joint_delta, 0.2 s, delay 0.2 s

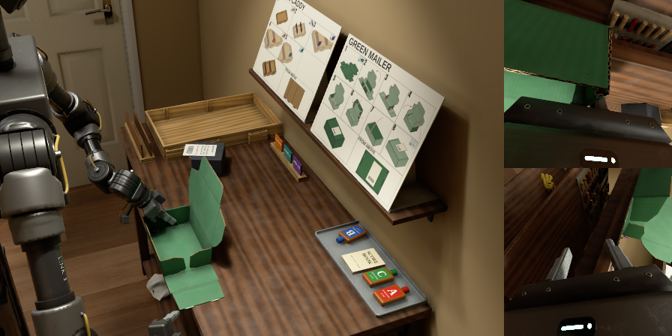R joints -3 40 -58 78 3 22 94, 334 -201 739, 54 74 -41, -1 49 87, 64. L joints 27 33 -95 106 39 -69 57, 419 171 810, 60 1 -80, -1 100 0, 9. Torso joints 885. Base. Camera 131 -1293 1969, 30 78 -55, 93 -36 0

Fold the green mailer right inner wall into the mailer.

R512556501676495363532500 L494502514498479502509497 B500500500
